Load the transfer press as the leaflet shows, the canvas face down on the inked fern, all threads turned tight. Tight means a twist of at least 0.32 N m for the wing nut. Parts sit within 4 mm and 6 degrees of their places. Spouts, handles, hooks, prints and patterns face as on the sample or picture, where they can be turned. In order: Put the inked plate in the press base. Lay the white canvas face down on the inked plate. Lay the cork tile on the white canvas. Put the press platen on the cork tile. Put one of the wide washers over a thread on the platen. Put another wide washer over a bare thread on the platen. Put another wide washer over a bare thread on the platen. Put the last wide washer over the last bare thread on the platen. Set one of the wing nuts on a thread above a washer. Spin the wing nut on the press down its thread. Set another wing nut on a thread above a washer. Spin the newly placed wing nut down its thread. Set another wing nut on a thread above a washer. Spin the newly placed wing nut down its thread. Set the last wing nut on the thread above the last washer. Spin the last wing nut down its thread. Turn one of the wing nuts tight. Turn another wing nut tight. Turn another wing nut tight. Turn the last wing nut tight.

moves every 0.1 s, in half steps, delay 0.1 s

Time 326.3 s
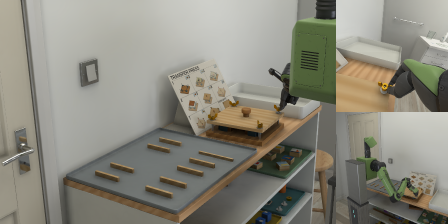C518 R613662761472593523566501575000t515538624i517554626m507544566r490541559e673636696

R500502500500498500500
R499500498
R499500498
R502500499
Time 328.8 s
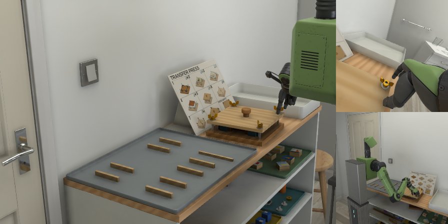C518 R611664759481597514555499583041t515509624i515586625m506543573r490540565e669638696

R492496494493488490500
R492498494493488490500
R492496494493488490500
R492496494493488490500
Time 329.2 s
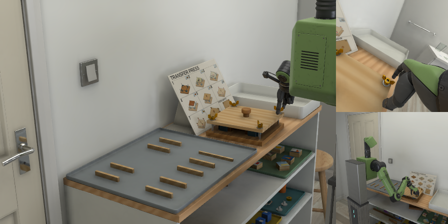C518 R610663757487599507548500588042t515508624i515585625m506543574r490540566e665639696

R494496494493488492500
R494496495494490494500
R495498497496494495500
hold
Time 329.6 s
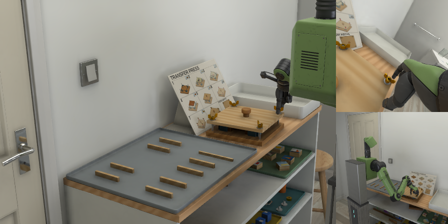C518 R609662756493600502542501591042t515508624i515585625m506543574r490540566e662640697

hold
hold
R504498492
R506498486497500499500
R504500480
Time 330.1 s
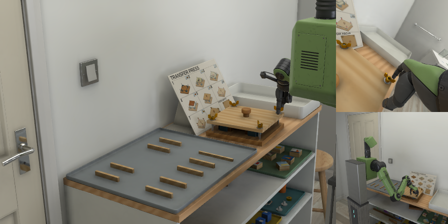C518 R609662755493600502542501591042t515508624i515585625m506543574r490540566e663640696

R499500477
R493498479497498503500
R488500481497498503500
R483498486497498505500i500496501
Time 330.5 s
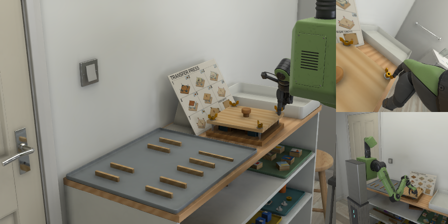C518 R608662751492600500541503591044t515508624i515589625m506543574r490540566e662641694

R481498491500498506500i500494501
R479500498500498508500i500493501
R476500505500498508500i501492500
R476500512502500508500i501492500
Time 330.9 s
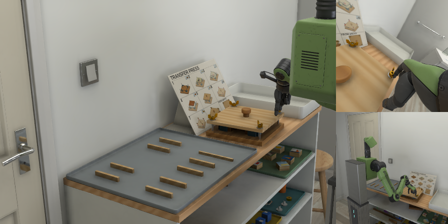C518 R604662750487599500540505592043t515508624i514588625m506543574r490540566e660642694

R478500515502500506500i502493500
R483500518501500504500
R486500523503500503500
R493502525i501501501
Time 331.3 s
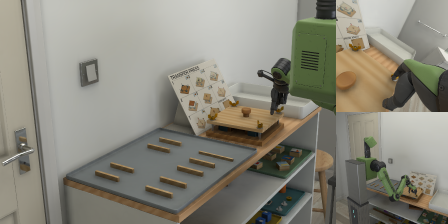C518 R601662754484599501540505591039t515508624i515579625m506543574r490540566e657642695

R499502525504500499500i501504501
R507502521i501506500
R510502518503502497500i501507500
R517502514501502496500i500507500
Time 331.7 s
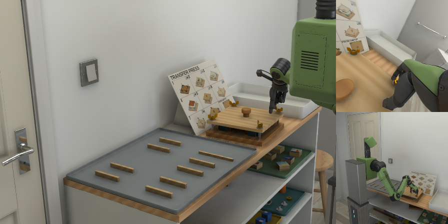C518 R602662758485599503541503591039t515508624i516581626m506543574r490540566e658641697

R521502508500502494500i499507500
R523502501500502492500i499507499
R523502493498502492500
R519502488498502494500
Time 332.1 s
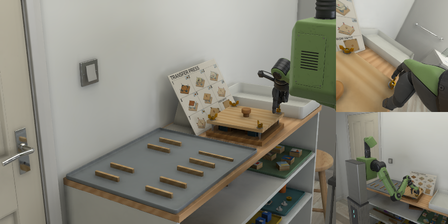C518 R607663759491600503542501591042t515508624i516586625m506543574r490540566e660640698

R518500484498502494500i498505499
R517500480496500495500
R512500477i498502500
R505498475497500499500i498499500
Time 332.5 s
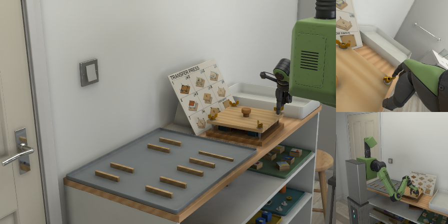C518 R609663755493600502542501591044t515508624i516591625m506543574r490540566e663640696

R499498475496500499500i498497500
R491498478497498503500i498495500
R488498481497498505500i499495500
R485498486499498504500i500494501
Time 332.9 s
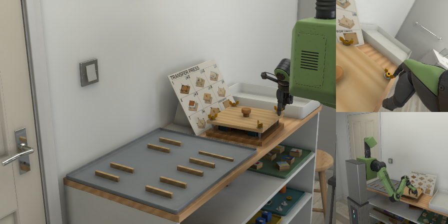C518 R608662751492600500541504591044t515508624i514591625m506543574r490540566e663641694

R481498491500498506500i500493501
R477500499500498508500i501492501
R476500505500500508500i501492501
R478500511502500506500i502492500
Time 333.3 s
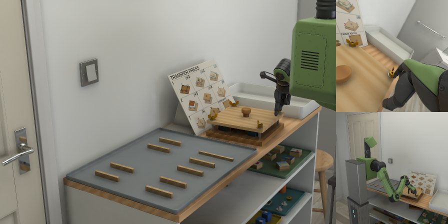C518 R604662750487599500540506591042t515508624i513587625m506543574r490540566e660642694

R479500515502498506500
R481500520504498505500i503495500
R486500523503500503500i503498500
R493502525503502501500i502502500
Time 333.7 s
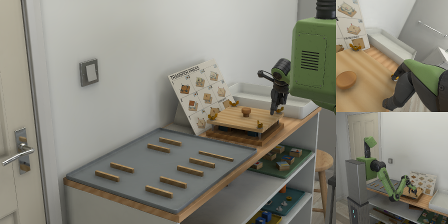C518 R601662755484599501540505591038t515508624i516578625m506543574r490540566e658643695

R501502525502502499500i501504500
R507502523i500506501
R510502518503500497500i500507501
R516502512501502496500i500508500
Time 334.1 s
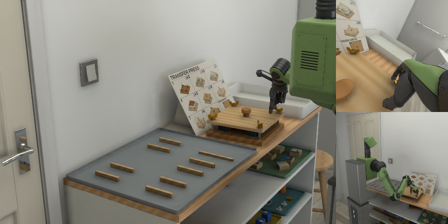C518 R602662759485599503541503591039t515508624i516581626m506543574r490540566e658641697

R521502506500502494500i499507500
R523502501500502492500i499507499
R524502495498502492500
R522500489498502494500i499505499
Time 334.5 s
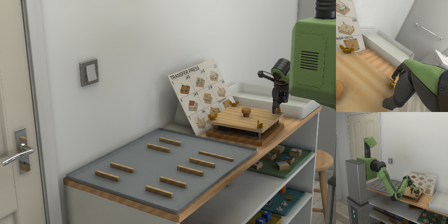C518 R606663759490599503542501591042t515508624i516585626m506543574r490540566e660640698

R518500484498500494500
R514500479496500495500i498503500
R511500476i498501500
R505500475497500499500i498499500
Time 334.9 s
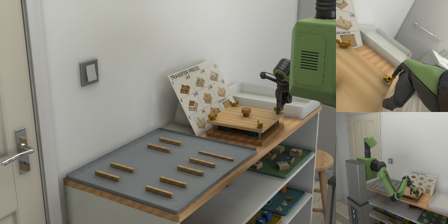C518 R609663755493600501542501591044t515508624i516590625m506543574r490540566e663640696

R499500477496500499500i498497500
R491498478497498503500i498496500
R488498481499498504500i499495500
R485498486499498504500i500494500
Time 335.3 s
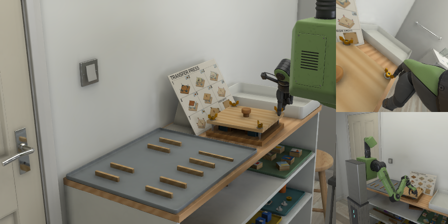C518 R608663751492600500541504591044t515508624i514590625m506543574r490540566e663641694

R481498491500498506500i500493500
R477498499500498508500i501493500
R476498503500500508500i501493500
R476498510502500508500i502493501
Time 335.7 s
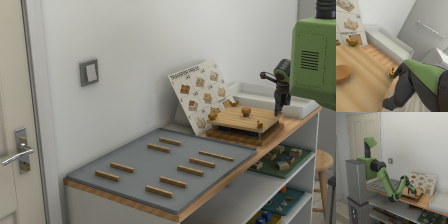C518 R604663751487599499540506591042t515508624i513587625m506543574r490540566e660642693

R478498515i502493501
R483500520503498503500
R487500525503500503500i502497500
R493502525i502501500
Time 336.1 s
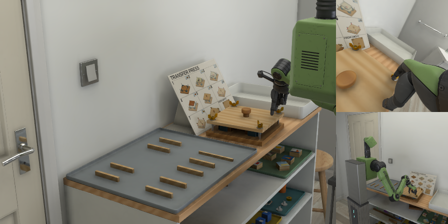C518 R601663754484599501540506591038t515508624i515579625m506543574r490540566e657643695

R499502525503502501500i502504500
R505502524504500499500i501506500
R510502520503500497500i500507500
R516502512501502496500i500508500
